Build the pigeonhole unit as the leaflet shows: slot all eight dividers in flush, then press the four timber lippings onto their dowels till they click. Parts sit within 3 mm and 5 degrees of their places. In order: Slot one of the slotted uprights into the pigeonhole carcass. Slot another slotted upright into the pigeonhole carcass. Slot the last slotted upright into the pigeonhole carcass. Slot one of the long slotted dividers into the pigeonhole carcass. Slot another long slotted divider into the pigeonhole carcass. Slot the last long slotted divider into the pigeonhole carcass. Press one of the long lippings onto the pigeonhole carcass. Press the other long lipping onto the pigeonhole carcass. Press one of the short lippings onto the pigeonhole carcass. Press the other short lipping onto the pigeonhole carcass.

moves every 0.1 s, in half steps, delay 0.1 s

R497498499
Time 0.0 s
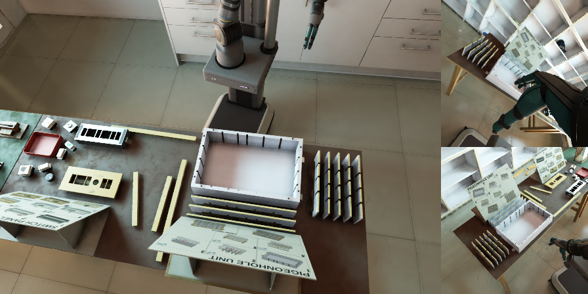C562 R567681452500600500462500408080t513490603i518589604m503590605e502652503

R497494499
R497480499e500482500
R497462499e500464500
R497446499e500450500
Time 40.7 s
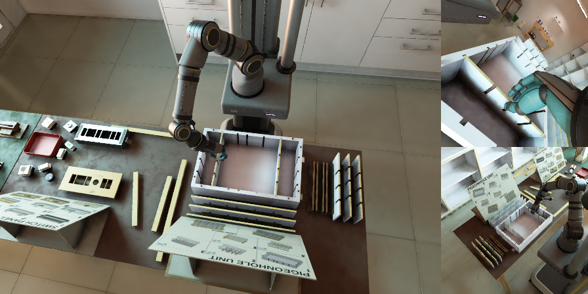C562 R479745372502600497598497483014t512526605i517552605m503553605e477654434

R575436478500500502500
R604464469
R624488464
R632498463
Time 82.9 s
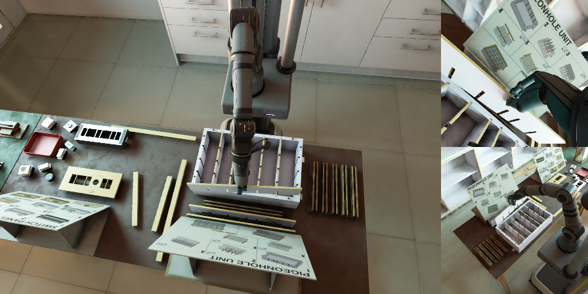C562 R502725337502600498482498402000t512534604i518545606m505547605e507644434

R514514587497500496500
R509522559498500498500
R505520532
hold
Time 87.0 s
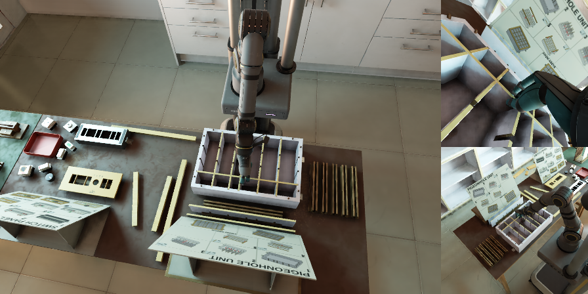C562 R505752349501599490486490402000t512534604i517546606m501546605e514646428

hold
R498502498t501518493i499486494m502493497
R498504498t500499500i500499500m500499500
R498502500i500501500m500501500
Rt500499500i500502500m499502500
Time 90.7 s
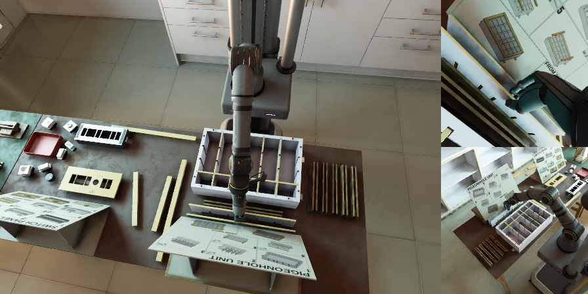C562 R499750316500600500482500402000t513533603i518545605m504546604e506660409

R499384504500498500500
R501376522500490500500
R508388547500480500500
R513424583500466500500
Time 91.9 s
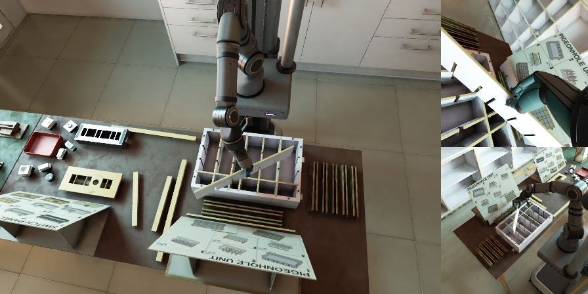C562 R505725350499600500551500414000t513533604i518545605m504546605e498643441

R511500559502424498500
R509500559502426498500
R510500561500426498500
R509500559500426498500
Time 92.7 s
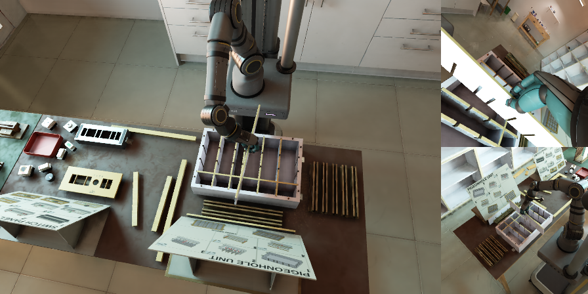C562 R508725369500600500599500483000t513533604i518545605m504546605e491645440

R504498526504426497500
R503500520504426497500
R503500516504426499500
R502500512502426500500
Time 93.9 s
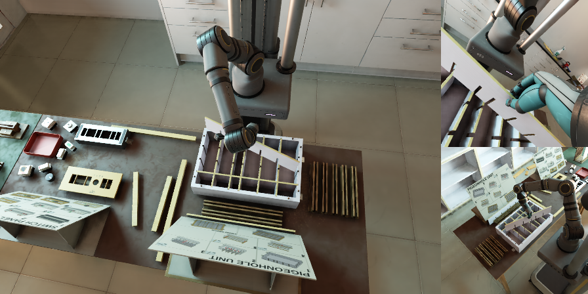C562 R509725376499600504548497588000t513533603i518545605m504546605e483657422

R501518504502454502500
R500514502502472500500
R498508502500486500500t505531482m500488493
hold
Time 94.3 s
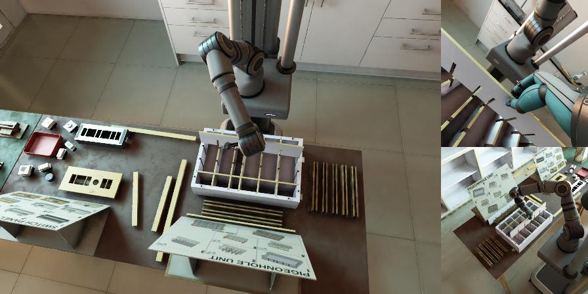C562 R510727377497600505519496598000t513533603i518545605m504546605e485659418

R498500500
hold
hold
R500500500
R502502500502500502500
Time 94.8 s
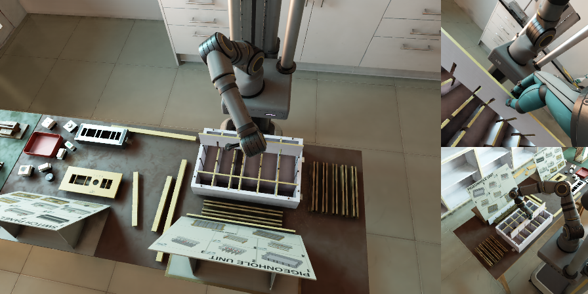C562 R510728377497600504518496598000t513533604i518545605m504546605e485659418

R502504500504502501500
R502506500504502501500
R502508500
R500508500
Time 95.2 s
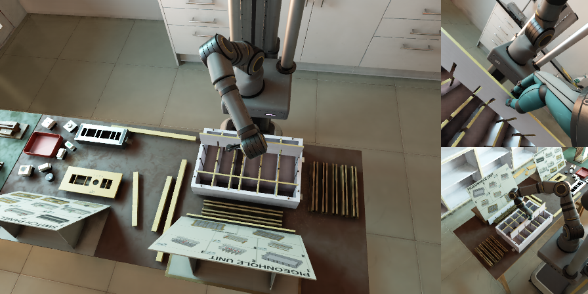C562 R510729377496600507519494598000t513533604i518545605m504546605e485660417

R500510500
R500512500
R500512500
R500510500
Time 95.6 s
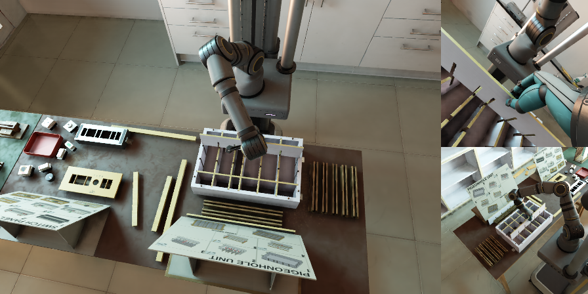C562 R510731377496600507519494598000t513533604i518545605m504546605e485661416

R498510500
R498510500500500498500
R498510500499500496500
R498510500499500494500
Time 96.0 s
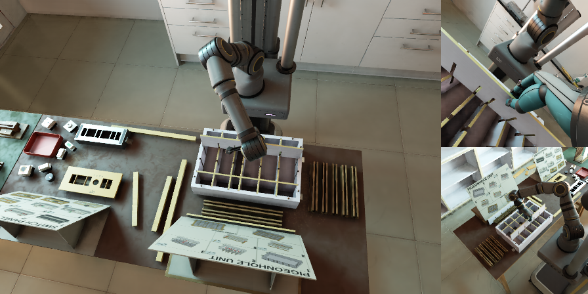C562 R510733377497600507519494598000t513533604i518545605m504546605e484661416

R498510500
R496512501499500496500
R496510501
R498506500500500498500
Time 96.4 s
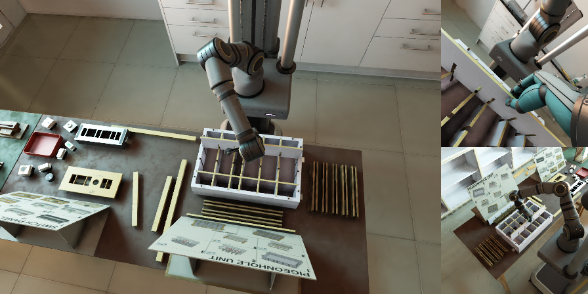C562 R510735377499600506519494598000t513533604i518545605m504546605e483662416

hold
hold
hold
R500488498
R500478498
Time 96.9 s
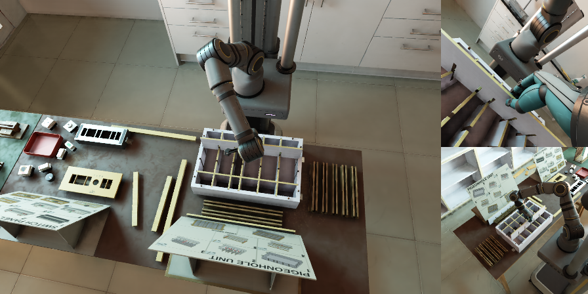C562 R510735377500600506519494598000t513533604i518545605m504546604e483662416

R500472500500500502500
R500472500501500504500
R502472500501500506500
R502474500501500506500
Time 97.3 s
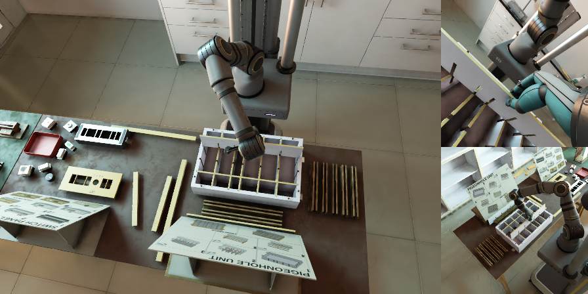C562 R510730377498600506519494598000t513533604i518545605m504546605e484660417

hold
R500490500
hold
hold
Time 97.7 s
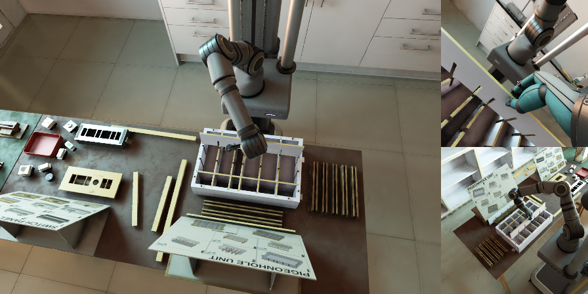C562 R510728377496600507519494598000t513533604i518545605m504546604e485660417

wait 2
R500502500500500502500
R500506500
R500508500
R498510500
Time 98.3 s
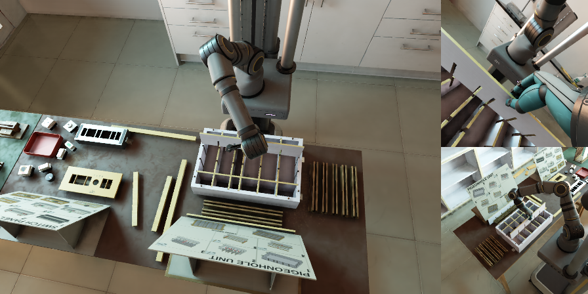C562 R510729377495600507519494598000t513533604i518545605m504546605e485660417

R498512500
R498512500
R500512500
R500510500
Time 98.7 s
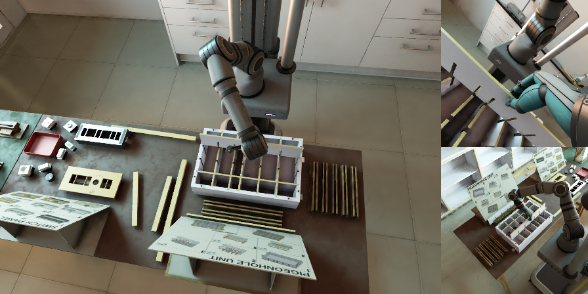C562 R510731377495600507519494598000t513533604i518545605m504546605e485661416

R500510500500500498500
R498510500499500496500
R496510501
R496510501499500496500
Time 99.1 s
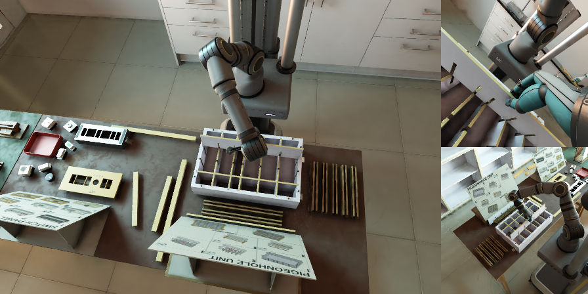C562 R510733377496600507519494598000t513533604i518545605m504546605e484661416

R496510501499500496500
R496510501499500496500t506531482
R496508501499500496500
hold
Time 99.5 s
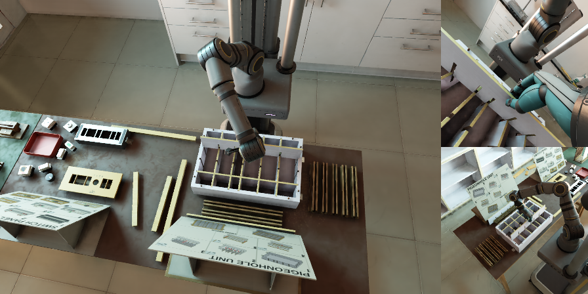C562 R510735377498600506519494598000t513533604i518545605m504546604e483662416

hold
hold
R500514500
R500532500
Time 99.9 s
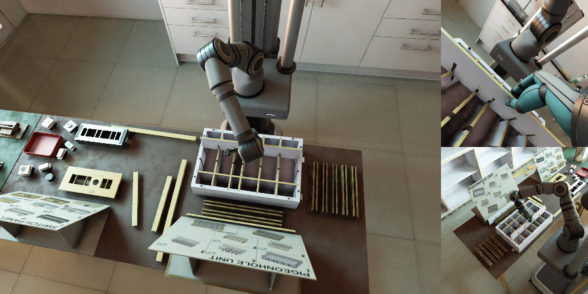C562 R510736377499600506519494598000t513533604i518545605m504546604e483662416

R500550500
R500558498
R500560500
R500558500
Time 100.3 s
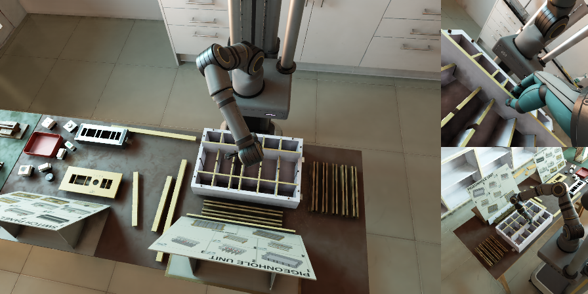C562 R510745377499600506519494598000t513533604i518545605m504546604e482666412

R500548500
R498536500
R500520500
hold
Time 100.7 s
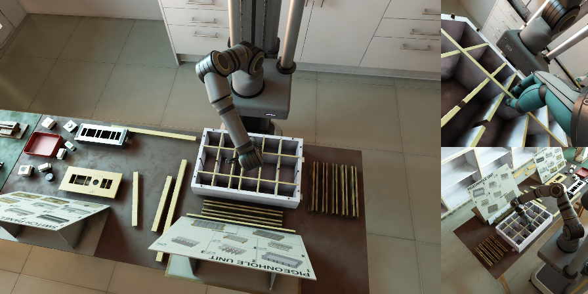C562 R510752377499600506519494598000t513533604i518545605m504546604e481669410

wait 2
R500502500t503517493i499488495m500494497
Rt500501500i500499500m500499500
Rt500499500i500501500m500501500
R498500500t500499500i500501500m500501500
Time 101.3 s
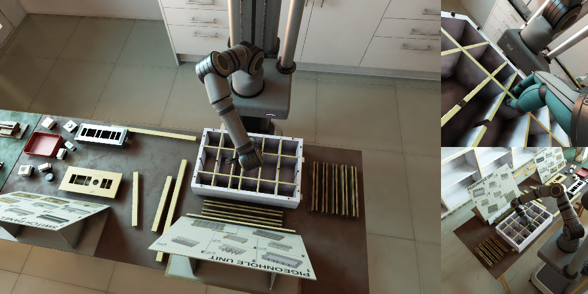C562 R510752377499600506519494598002t513532604i518546606m504547605e481669410

Rt500499499i500502499m500502499
R498494500t500498500i500502500m500503500
R500472500t500495500i500506500m500505500
R499446496500502500500i500505500
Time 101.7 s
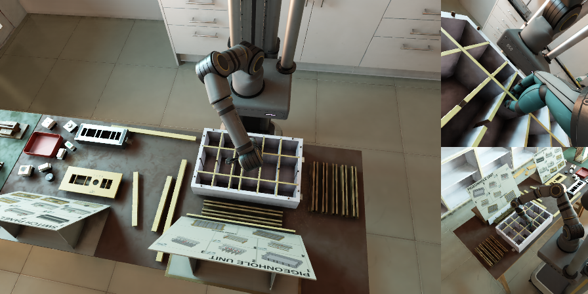C562 R510751377499600506519494598009t513529604i518550605m504550605e481669411

R495424483500522500500i500503500
R492416463498546500500
R487436441498578500500m499500500
R484464426496598503500
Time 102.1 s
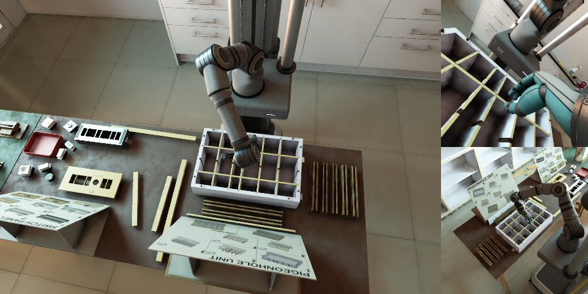C562 R509739372500600505540495592014t513526604i518553605m504553605e481665414

R482488414496612503500
R482498410496618503500t500500501
R481500408496620503500
R479500408496622503500
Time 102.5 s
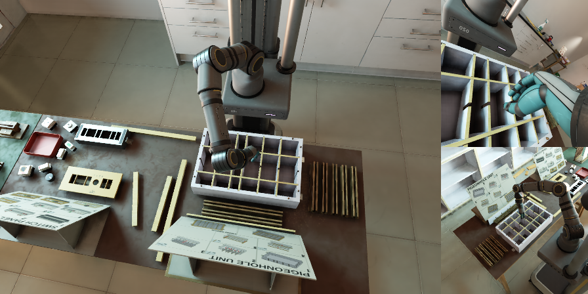C562 R507737357501600503588498548015t513525605i518553605m503553605e479667414

R479500408496622503500
R479500408498622502500
R482500410498620502500
R482500410498620502500
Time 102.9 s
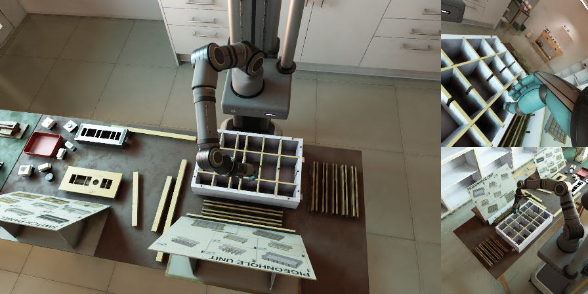C562 R503737342501600502598500480014t513526605i518553605m503553605e478665417

R482500410496620503500
R481500408496622503500
R481500408496622503500
R483502407498622502500
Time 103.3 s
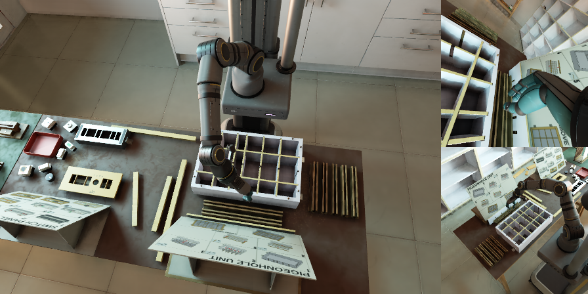C562 R500738327500600502562501422014t513526605i518553605m503553605e485660416

R481502408498620502500
R484502411496616503500
R488514425494596503500
R493526444494570503500
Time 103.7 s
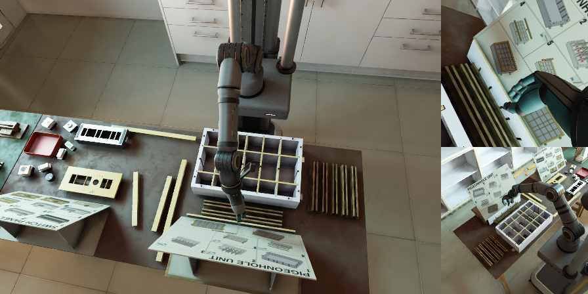C562 R498739312501600502501502400014t513526605i518553605m503553605e502661409

R495526466494542503500
hold
hold
hold
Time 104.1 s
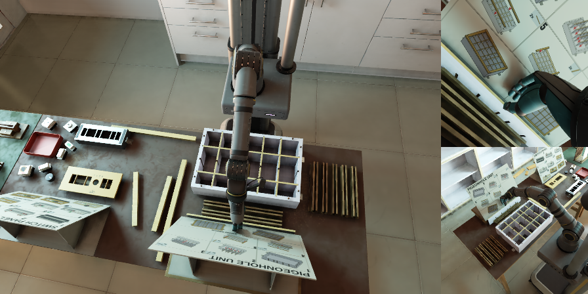C562 R497742308501600500483500401014t513526605i518553605m503553605e508664405

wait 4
R498498502
hold
hold
hold
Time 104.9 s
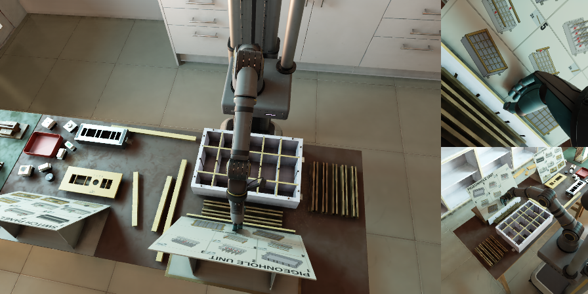C562 R497742308500600500483500401014t513526605i518553605m503553605e509664406

R500516500
R500532500
R500546500502502500500
R500550500t500504500i500497500m500499501
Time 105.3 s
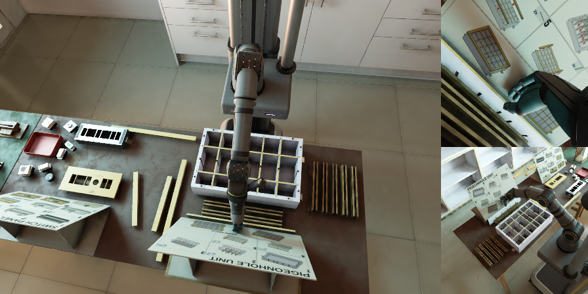C562 R497746308500600500483500401014t513526605i518553605m503552605e509665404

R500538500t500506500i500495500m500496501
R500522500t500506500i500495500
R500510500500500500500t500506500i500494500m500495500
R500506500t500506500i500494500m500494500
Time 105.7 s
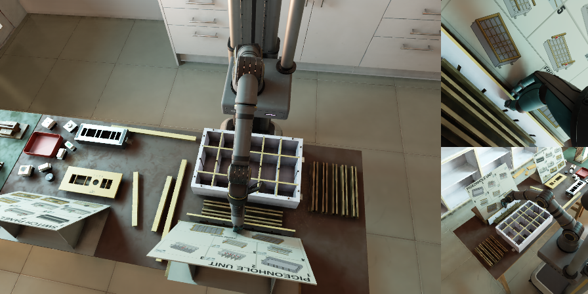C562 R497751308500600500482500402004t513531605i518548606m503548606e509667403

Rt500507498i500495499m500498499
R500504500t502521490i499487493m501494496
Rt505533481i498480488m501490493
R500498500t505535478i498477486m501488493
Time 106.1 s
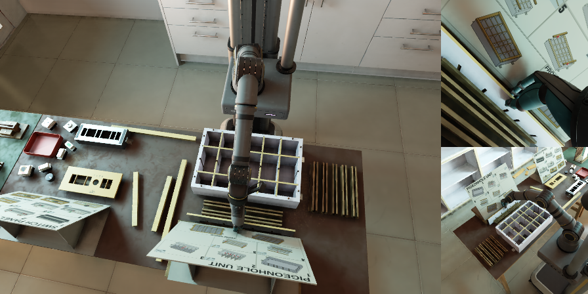C562 R497752308500600500482500402000t513533605i518546605m504546605e509667403

R500476500
R500448498i498477487
R498412500t505534479
R499388504
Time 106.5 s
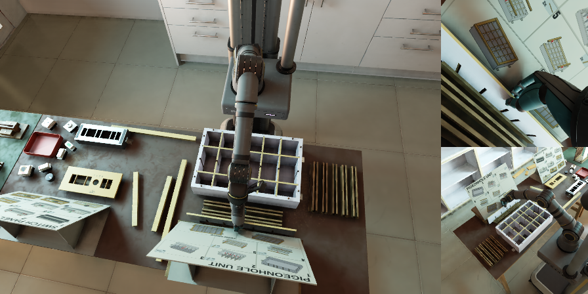C562 R498745308500600500482500402000t513534604i518546605m505546605e509665405

R501378518
R504384538
R512418573498500498500
R516456603
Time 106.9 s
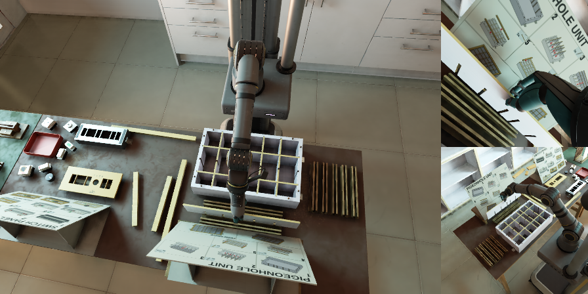C562 R498726313500600499482500402000t513534604i517546605m505546605e510655414

R522484626497500496500
R523496634
R524500638499500496500
R522500636498500498500
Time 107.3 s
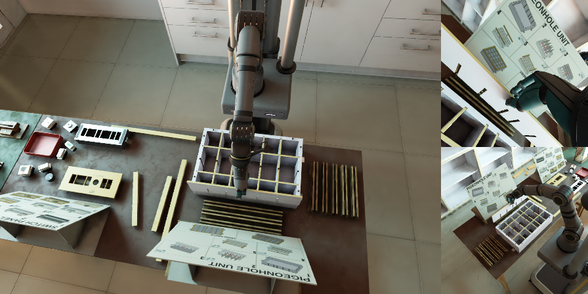C562 R502724335502600497482498402000t513534604i517546605m505546605e511644432

R522502636498500498500
R523504632
R520514612499500496500
R516522585
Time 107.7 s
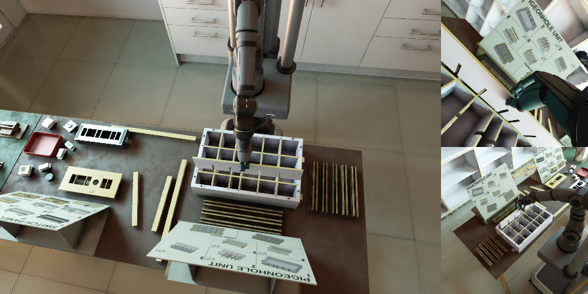C562 R506725356503600495482496402000t513534604i517546605m505546605e510640452

R508520549
hold
hold
R500502500
